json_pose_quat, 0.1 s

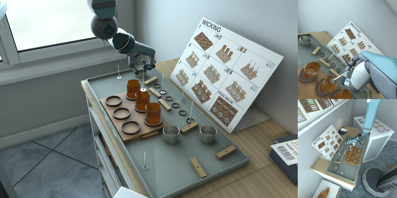R 514 180 174, 8 3 -100, 94 34 9, 0, tips 18 37 106, 20 52 108, 6 44 66. Camera 426 -598 627, 11 81 -58, 99 -13 0
{"arm": {"position": [0.514, 0.180, 0.174], "rotation": [0.027, 0.573, 0.819, 0.036], "gripper": 0.000, "thumb": [0.018, 0.037, 0.106], "index": [0.020, 0.052, 0.108], "middle": [0.006, 0.044, 0.066]}}

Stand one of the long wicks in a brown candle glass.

{"arm": {"position": [0.509, 0.178, 0.169], "rotation": [0.026, 0.575, 0.817, 0.037], "thumb": [0.018, 0.039, 0.105], "index": [0.020, 0.050, 0.107], "middle": [0.006, 0.044, 0.067]}}
